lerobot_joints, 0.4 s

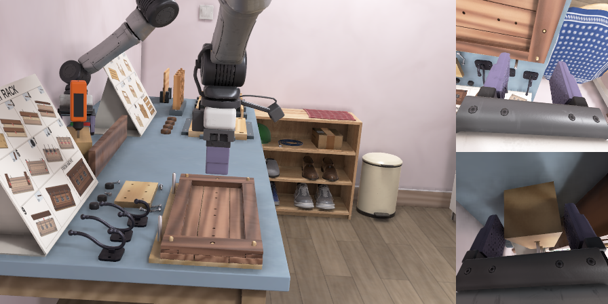R joints 10 41 -40 59 83 -61 -119, 336 -390 60, -13 45 -89, -96 -28 0, 80. L joints -49 58 -53 123 -20 -55 82, -90 289 179, 0 0 -100, 0 100 0, 56. Torso joints 761. Base. Camera -96 1296 462, -1 -97 -25, -100 0 6
{"right_j1.pos": 10.3, "right_j2.pos": 41.2, "right_j3.pos": -40.4, "right_j4.pos": 58.6, "right_j5.pos": 83.1, "right_j6.pos": -60.7, "right_j7.pos": -119.2, "right_grip.pos": 85, "left_j1.pos": -49.2, "left_j2.pos": 58.2, "left_j3.pos": -53.4, "left_j4.pos": 122.6, "left_j5.pos": -19.6, "left_j6.pos": -55.1, "left_j7.pos": 82.3, "left_grip.pos": 60, "t1.pos": 760.9, "forward.pos": 0.0, "left.pos": 0.0, "turn_left.pos": 0.0}

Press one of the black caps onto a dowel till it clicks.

{"right_j1.pos": 5.6, "right_j2.pos": 50.1, "right_j3.pos": -39.3, "right_j4.pos": 74.2, "right_j5.pos": 80.7, "right_j6.pos": -60.2, "right_j7.pos": -108.6, "right_grip.pos": 85, "left_j1.pos": -49.1, "left_j2.pos": 58.2, "left_j3.pos": -53.4, "left_j4.pos": 122.6, "left_j5.pos": -19.6, "left_j6.pos": -55.1, "left_j7.pos": 82.3, "left_grip.pos": 60, "t1.pos": 761.0, "forward.pos": 0.0, "left.pos": -0.1, "turn_left.pos": 0.0}
